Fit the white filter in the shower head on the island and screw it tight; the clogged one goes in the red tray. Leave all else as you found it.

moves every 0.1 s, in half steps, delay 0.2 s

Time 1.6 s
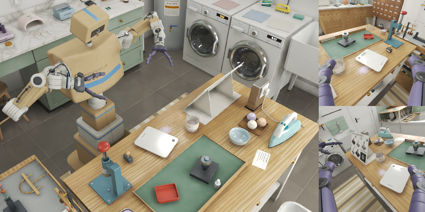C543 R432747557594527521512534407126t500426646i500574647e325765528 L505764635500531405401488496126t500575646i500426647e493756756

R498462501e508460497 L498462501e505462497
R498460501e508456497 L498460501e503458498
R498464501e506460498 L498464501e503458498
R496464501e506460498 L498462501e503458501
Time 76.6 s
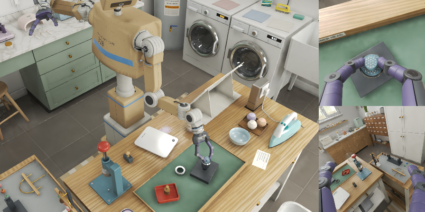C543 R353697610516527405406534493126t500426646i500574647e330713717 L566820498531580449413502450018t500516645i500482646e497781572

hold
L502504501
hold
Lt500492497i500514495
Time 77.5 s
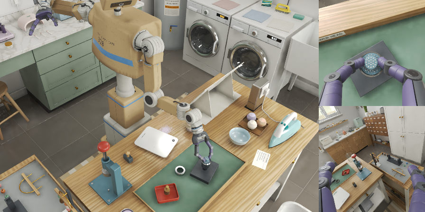C543 R353697610516527405406534493126t500426646i500574647e330713717 L566821498531580449414502450020t500518645i500481646e497781572

L500454500503494508500t500525501i500476500
L487446499506490516500i500480500
L472458499512486523500i500489500
L450494496518478529500
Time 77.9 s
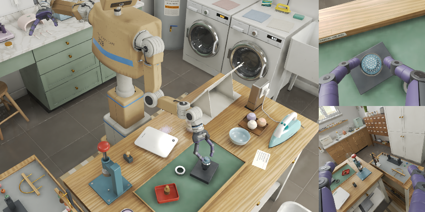C543 R353697610516527405406534493126t500426646i500574647e330713717 L566816498530581450414500448051t500534646i500467647e497781570

L431532495523472533500
L422564495528468536500
L420580494533464536500
L422586493534464532500
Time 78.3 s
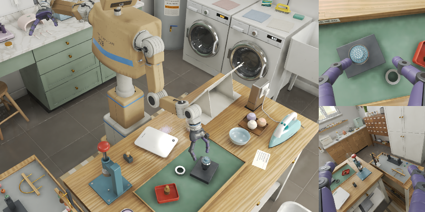C543 R353697610516527405406534493126t500426646i500574647e330713717 L556813497521591463424492436072t500545646i500456647e503780570

L428582496534464527500
L441568497528470521500
L460548498521478513500
L480524500510490507500
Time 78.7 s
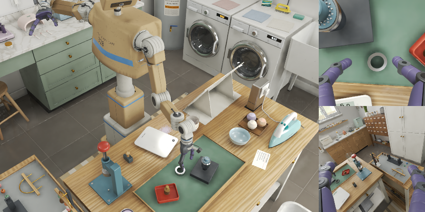C543 R353697610516527405406534493126t500426646i500574647e330713717 L539830497505599490445494417072t500545646i500456647e507778564

L493510501
hold
L501502503500500500500
hold
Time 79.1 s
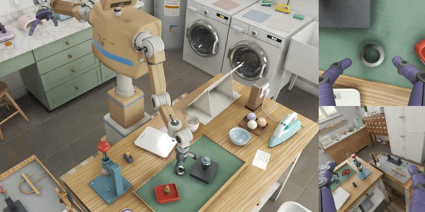C543 R354697610516527405406534493126t500426646i500574647e330713718 L533836496500600500454500411072t500545646i500456647e507776558

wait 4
L499500502
hold
hold
hold
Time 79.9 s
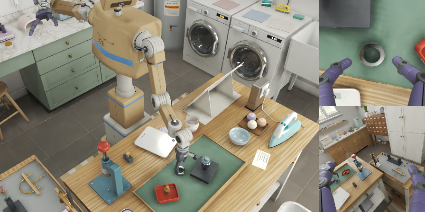C543 R353697610516527405406534493126t500426646i500574647e330713718 L533836497500600500454500411072t500545646i500456647e507776559

L501520503t500495500i500505500
L501538503
L501542503
L501534503t500495500i500505500
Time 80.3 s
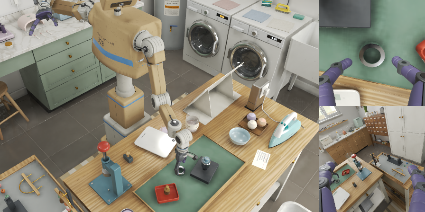C543 R353697610516527405406534493126t500426646i500574647e330713718 L533840497500600500454500411066t500541646i500459647e506776558

L501526503t500495500i500505500
L501516503t500495500i500505500
L502508501t500500499i500505500
Lt500499500i500501500
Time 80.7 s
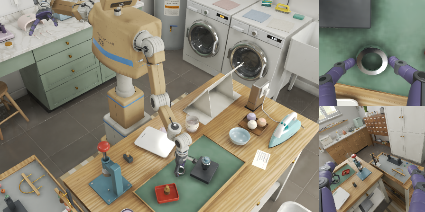C543 R353697610516527405406534493126t500426646i500574647e330713718 L533845497500600500454500411056t500537646i500464647e506775557

Lt500488498i500516497
Lt500477495i500530491
Lt500470490i500541484
Lt500472491
Lt500471491i500542484
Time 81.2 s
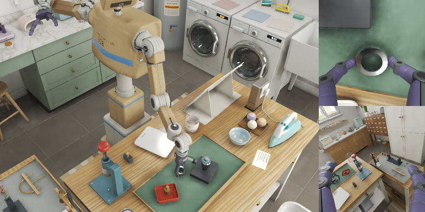C543 R353697610516527405406534493126t500426646i500574647e330713718 L533845497500600500454500411052t500534646i500466646e506775557

hold
L502498501500498500500
L502478501500484500500
L504452502500464500500
L514424504500440500500
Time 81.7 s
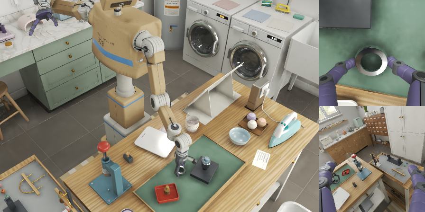C543 R353697610516527405406534493126t500426646i500574647e330713718 L533844497500600500457500410051t500533646i500466646e506775557

L529406503500422500500
L549402501499410502500e550484491
L566412502501408503500
L585424503502406501500
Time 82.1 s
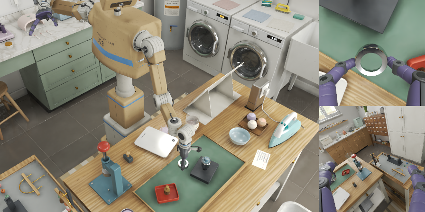C543 R353697610516527405406534493126t500426646i500574647e330713718 L537828497501600499498499400051t500533646i500466646e509775558

L597438502502406501500
L599462503502414501500
L592482502502422501500e550448458
L566504502500438500500e530456460
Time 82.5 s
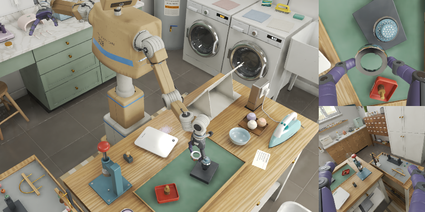C543 R354696610516527405406534493126t500426646i500574647e330713718 L554814497500600499560500420051t500533646i500466646e521769554

L540518504501456498500e511470468
L514518504501478498500e501486483
hold
L501502503
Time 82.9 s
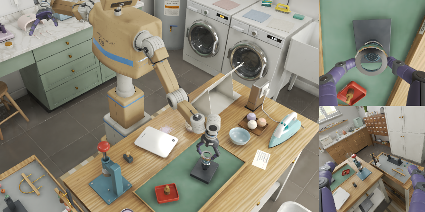C543 R354696610516527405406534493126t500426646i500574647e330713717 L566815498499600500587501450051t500533646i500466646e527761546

hold
hold
hold
L503504499
L503508497
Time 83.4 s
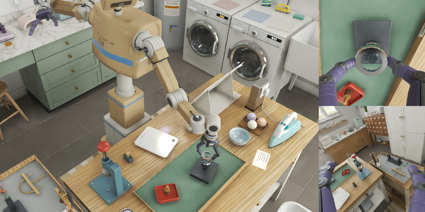C543 R354696610516527405406534493126t500426646i500574647e330713718 L566815498499600500587500451051t500533646i500466646e527760546

L503516497
L503522499e493492486
L502526501e491492485
L501526503e490494487
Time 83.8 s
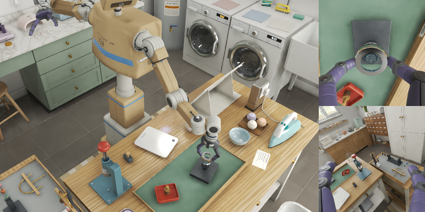C543 R354696610516527405406534493126t500426646i500574647e330713717 L567817497499600500587501451051t500533646i500466646e526760544

L499524502e491496490
L499520502501504498500e492496492
L501512503499526497500e497502501
L502506501498552499500e500510511
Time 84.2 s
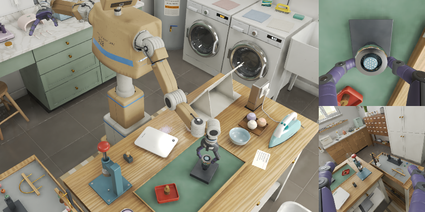C543 R354697610516527405406534493126t500426646i500574647e330713718 L566822497499600500587501451051t500533646i500466646e524758541

L502504501500582500500
L499504502501604498500
L499504502500614500500
L501504503500616500500
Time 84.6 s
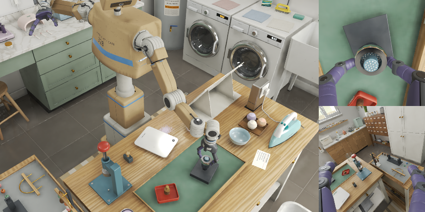C543 R353697610516527405406534493126t500426646i500574647e330713718 L566823497500600500559500419051t500533646i500465646e524761544

L501504503498616499500
L501504503498616499500
L501504503500616500500
L501504503500616500500
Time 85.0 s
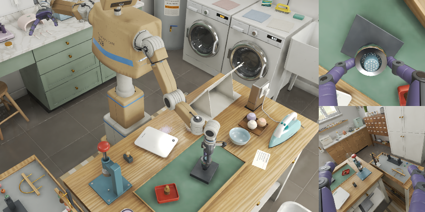C543 R353697610516527405406534493126t500426646i500574647e330713718 L566823498500600500491500400051t500533646i500465646e524764548

L501504503499618502500
L501504503499618502500
L502504501500618500500
L502504501500618500500
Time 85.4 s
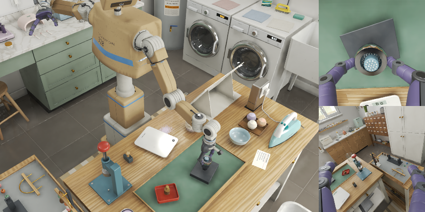C543 R353697610516527405406534493126t500426646i500574647e330713717 L566823498501600500421501439051t500533646i500465646e524766551

L502504501500616500500
L502504501499618502500
L502504501499618502500e517488496
L502504501500618500500
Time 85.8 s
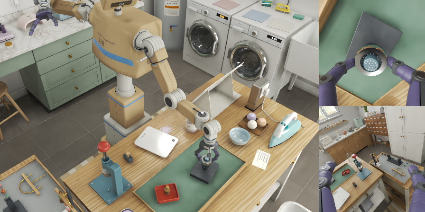C543 R354696610516527405406534493126t500426646i500574647e330713717 L566823499501600500404501527051t500533646i500465646e525766552

L502504501500616500500
L502504501502614501500
L502504501502616501500
L503504499502618501500
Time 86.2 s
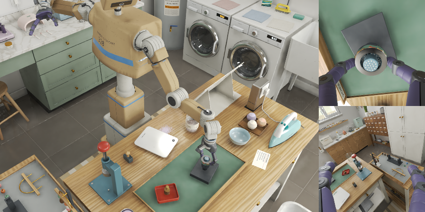C543 R354696610516527405406534493126t500426646i500574647e330713717 L567823498501600500446501584051t500533646i500465646e528764552

L500504500499618502500
L500504500499616502500
L500504500502616501500
L500504500502616501500
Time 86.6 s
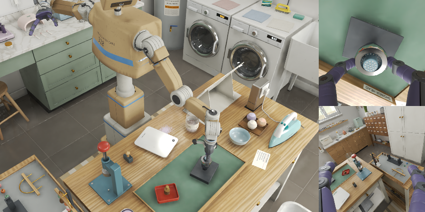C543 R354697610516527405406534493126t500426646i500574647e330713718 L567823498501600500525500597051t500533646i500465646e534759550

L500504500502616501500
L500504500500614500500
L500504500500614500500
L500504500500616500500
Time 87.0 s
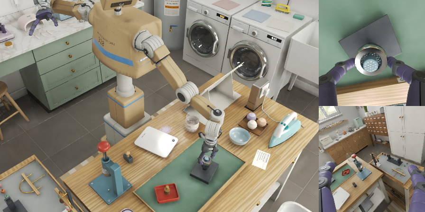C543 R354697610516527405406534493126t500426646i500574647e330713718 L567823497500600500589500547051t500533646i500465646e540752549

L499504502502616501500
L499504502500612500500
L499504502500596500500e505486493
L499504502500576500500
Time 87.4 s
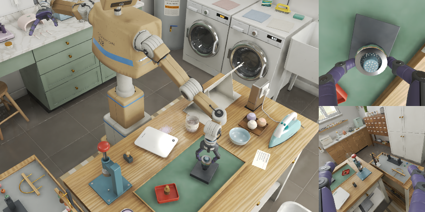C543 R353697610516527405406534493126t500426646i500574647e330713718 L567823497500600500594500467051t500533646i500465646e544746547

L502504501500546500500
L502504501
hold
hold
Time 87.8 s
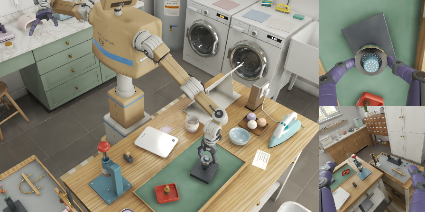C543 R354697610516527405406534493126t500426646i500574647e330713718 L566824497500600500562500422051t500533646i500465646e545743545

Lt500486497i500523495
L502504501500496500500t500501500i500501500
L502504501500494500500t500502500i500498500
L502504501498490499500t500504500i500496500
L502502501498470499500t500508500i500493500
L502500501500446500500t500508500i500493500
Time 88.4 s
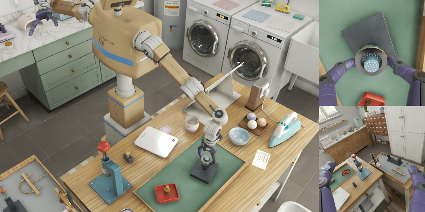C543 R354697610516527405406534493126t500426646i500574647e330713718 L566824497499600500563501422055t500535646i500464647e545743545

L500500500500418500500t500505500i500496500
L500502500500396500500t500501500i500499500e491520507
L502502501500388500500i500501500
L501502503500386500500
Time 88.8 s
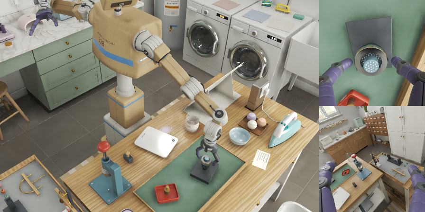C543 R354696610516527405406533493126t500426646i500574647e330713718 L566824497500600500586500450069t500543646i500457647e544745546

L501502503501384498500
L501502503500386500500e478530506
L500502500500384500500
L499502502500384500500
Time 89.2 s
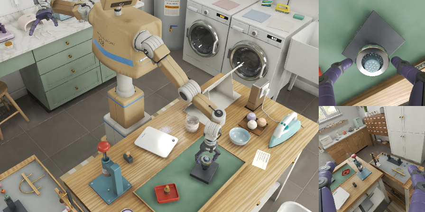C543 R354696610516527405406534493126t500426646i500574647e330713718 L566824497500600500596500528068t500543646i500458647e542750548

L501502503501386498500
L501502503501384498500
L502502501498386499500
L499502502498384499500
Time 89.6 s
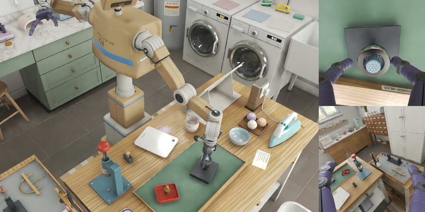C543 R354697610516527405406534493126t500426646i500574647e330713718 L566824497500600500535500594068t500543646i500458647e535758550

L499502502500384500500
L499500502500384500500
L502500501501386498500
L502502501501386498500
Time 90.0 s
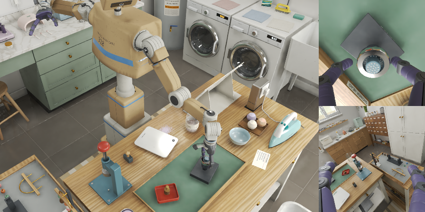C543 R354697610516527405406534493126t500426646i500574647e330713718 L566824497499600500463500593068t500543646i500458647e530762550

L502502501501386498500
L499502502499386497500
L499500502499386497500
L501502503500384500500
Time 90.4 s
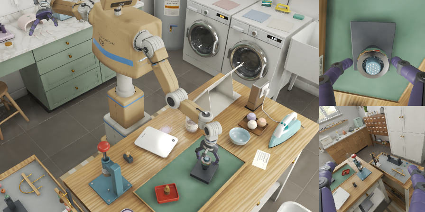C543 R354696610516527405406534493126t500426646i500574647e330713718 L566824497499600500407499536068t500543646i500458647e527764551

L501502503500386500500
L501502503501386498500
L499500502501384498500
L500500500500386500500
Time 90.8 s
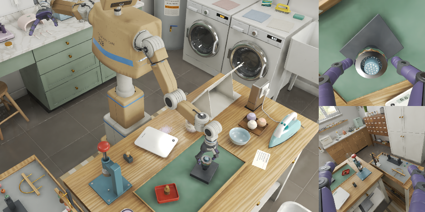C543 R354697610516527405406534493126t500426646i500574647e330713718 L566824497499600500410499457068t500543646i500458647e525765550

L502500501500384500500e499494491
L501502503500384500500
L501502503501384498500
L501500503501388498500
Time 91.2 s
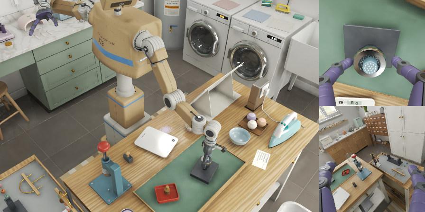C543 R354697610516527405406534493126t500426646i500574647e330713718 L566824497499600500470500405068t500543646i500458647e524764548

L501500503500404500500
L502502501500424500500
L502502501502456501500
hold
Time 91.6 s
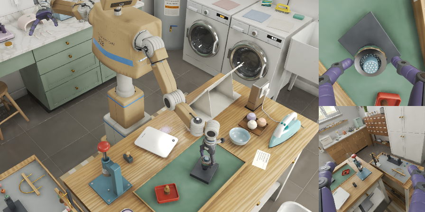C543 R354696610516527405406534493126t500426646i500574647e330713718 L566824497500600499552499415068t500543646i500458647e523761544

L501500503500498500500
hold
hold
L500500506500502500500t500494500i500506500
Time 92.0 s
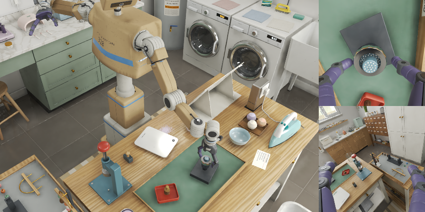C543 R354696610516527405406534493126t500426646i500574647e330713718 L566824497500600500563500422068t500543646i500458647e523760543

L499498508t500488500i500512500
L500500506500504500500t500497500i500504500
L500500504500508500500t500489498i500517497
L501502503500526500500t500479494i500529491
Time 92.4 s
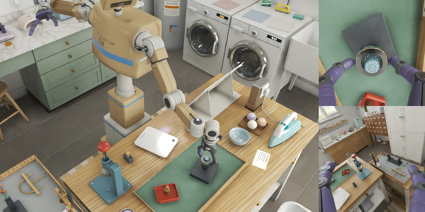C543 R354697610516527405406534493126t500426646i500574647e330713718 L566823498500600500562500422058t500537646i500463647e523761544

L501502503500552500500t500471491i500539485
L501500503500582500500i500537486
L499500502500604500500t500471491i500539485
L499500502500614500500t500472492i500538486
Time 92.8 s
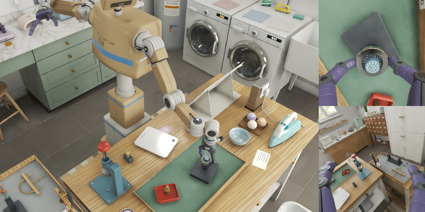C543 R354696610516527405406534493126t500426646i500574647e330713718 L566824498500600500546500411052t500535645i500467646e523762545

L501500503500616500500t500473492
L501500503498616499500i500537487
L499500502497614501500
L499500502499614502500t500474493i500536487
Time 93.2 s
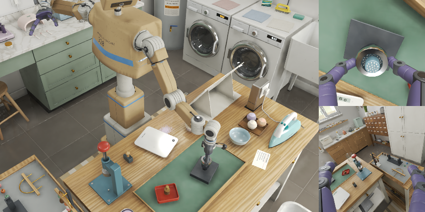C543 R354696610516527405406533493126t500426646i500574647e330713718 L566824498500600501471501404051t500534645i500466646e524764549

L499500502500616500500t500475493
L501500503500614500500i500536488
L501500503500614500500t500476494
L499500502499614502500
